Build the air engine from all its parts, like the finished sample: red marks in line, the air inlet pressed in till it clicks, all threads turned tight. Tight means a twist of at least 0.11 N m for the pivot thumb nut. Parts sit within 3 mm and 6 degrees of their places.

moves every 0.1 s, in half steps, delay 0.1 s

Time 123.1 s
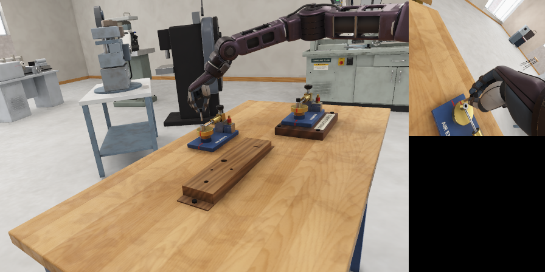C521 R489559471500600500400500507005t513530604i520547605m505549605r492535547l482535543e578503471

R500516508
hold
hold
hold
R504500498
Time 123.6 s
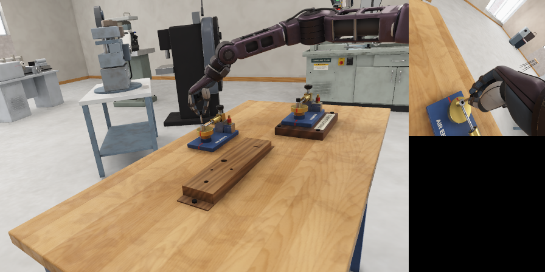C521 R489562473500600500400500506005t513530604i520547605m504549605r492536547l482535543e578505471

R506502496504500504500
R506504496504500506500
R504504496
R502506496
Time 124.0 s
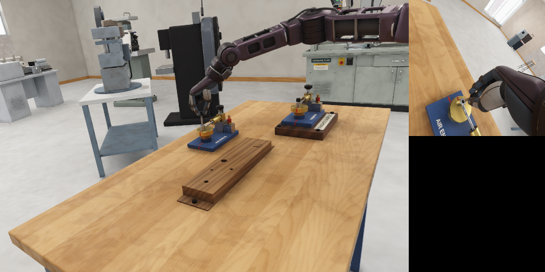C521 R489563473497600502400497506005t513530604i520547605m504549605r492536547l482535543e579505472

R502508496
R502506498
R502506498
R502506498
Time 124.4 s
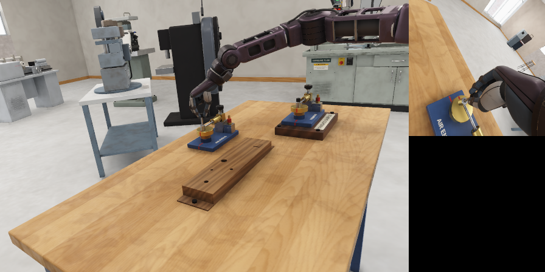C521 R489564473497600502400497506005t513530604i520547605m504549605r492536547l482535543e579506472

R502508496
R502508498
R502506498
R502506498
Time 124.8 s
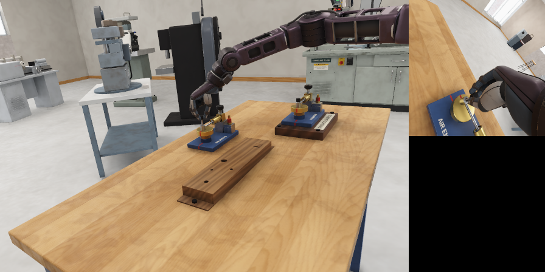C521 R489566473497600502400497506005t513530604i520547605m504549605r492536547l482535543e579507472

R502506498
R502508500t500513495
R502508498e494500496
R502510498
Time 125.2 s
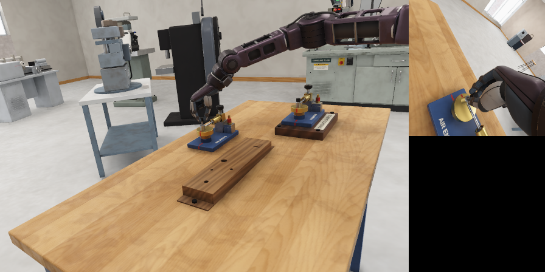C521 R489568473497600502400497506005t513530604i520547605m504549605r492536547l482535543e579508472

R502508498
R502508498
R502508498
R502508498
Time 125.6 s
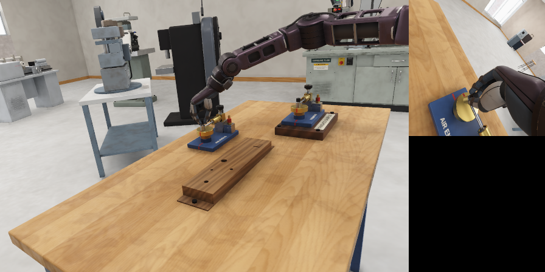C521 R489570473497600502400497506005t512530604i520547605m504549605r492536547l482535543e578508472

hold
hold
hold
R502498498t500510497i499495499m500493497
Rt500503499i500498499m500498499
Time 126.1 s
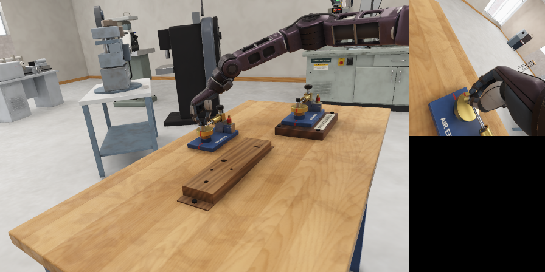C521 R489571473497600502400497506005t512530604i520547605m504549605r492536547l482535543e578509471

Rt500499500i500501500m500501500
R502498498t500497500i500504500m500503500
Rt500496500i500505500m500505500
R502494498t500485500i501517500m500515500r500500501l500498502
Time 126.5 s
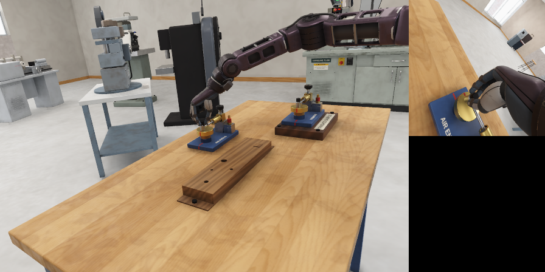C521 R489571473497600502400497506010t512527604i520549605m504551605r492536547l482535543e578509471

R502482498t500488500i500514500m500512500r500498505l500499502
R502464498m501508500r500500504l500498504
R504442496i499502500m501501500r500499503
R506424496r500500502l500500502
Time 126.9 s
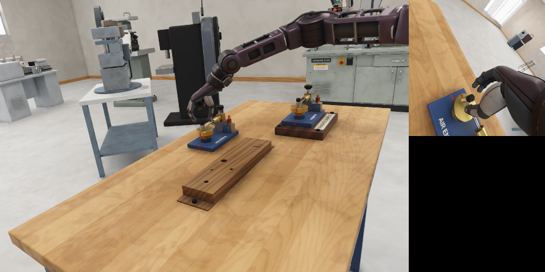C521 R489566473497600502400497506036t512515605i521564605m505564606r492535551l482533546e579507472

R512420496l501500501
R516424496r500500502l501500501e520462511
R518440496l500500501e518466510
R516458496r500500502l500500501
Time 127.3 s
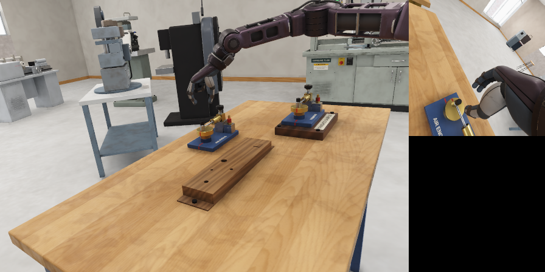C521 R491551473497600502400497506036t512515604i520563606m505563606r492534553l482533548e582500474

R510480496l500500501
R504492498l500500501
Rl500500501
hold
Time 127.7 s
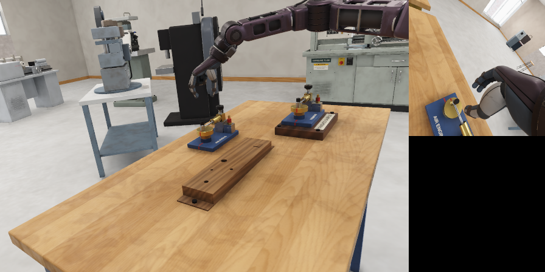C521 R493548473497600502400497506036t512515604i520563606m505563606r492534555l482533549e584497475

hold
hold
hold
hold
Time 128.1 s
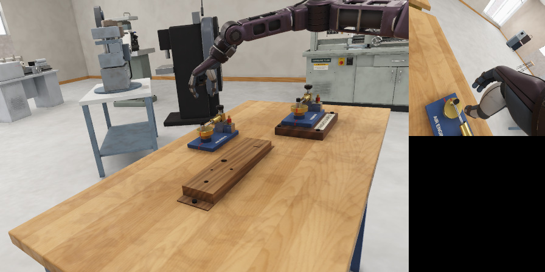C521 R493548473497600502400497506036t512515604i520563606m505563606r492534555l482533550e584497475

hold
hold
hold
hold
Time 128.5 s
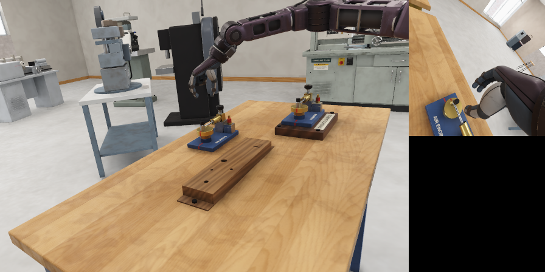C521 R493548473497600502400497506036t512515604i520563606m505563606r492534555l482533550e584497475

done
